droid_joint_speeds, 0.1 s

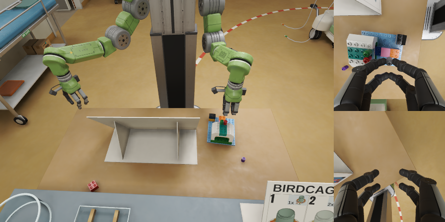R joints 41 -16 58 62 133 129 -146, 380 -461 136, 0 0 -100, -52 -85 0, 44, tips 19 -30 146, 18 30 146, -18 30 147, -18 -30 146. L joints 13 -12 27 95 126 141 111, 417 269 114, 0 -1 -100, -100 4 0, 10, tips 18 12 146, 18 -13 146, -18 -6 145, -18 4 145. Torso joints 771. Base. Camera 1059 73 802, -68 -10 -73, -7 100 -7

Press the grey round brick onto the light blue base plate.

[0.00, 0.00, 0.00, 0.00, 0.00, 0.00, 0.00, 0.65, 0.000, 0.000, 0.000, 0.000, 0.000, 0.000, 0.000, 0.000, 0.000, 0.000, 0.000, 0.000, 0.31, 0.35, -0.51, -0.28, 0.52, -0.78, 0.71, 1.00, 0.000, 0.000, 0.000, 0.000, 0.000, 0.000, 0.000, 0.000, 0.000, 0.000, 0.000, 0.000, 0.000, 0.000, 0.000, 0.00]
